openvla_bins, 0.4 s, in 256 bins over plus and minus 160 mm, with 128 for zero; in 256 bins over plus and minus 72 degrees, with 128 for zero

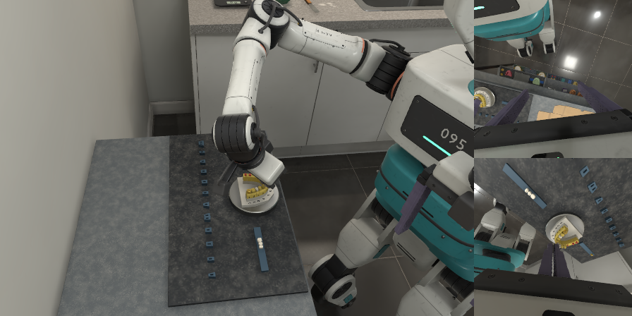R 69 50 844, 28 35 89, -73 -53 44, 5. L 306 153 558, -3 72 70, 51 61 -61, 128. Camera 1584, 3 -72 -70

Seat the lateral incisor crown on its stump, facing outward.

127 124 141 132 122 111 0 128 128 128 128 128 128 255
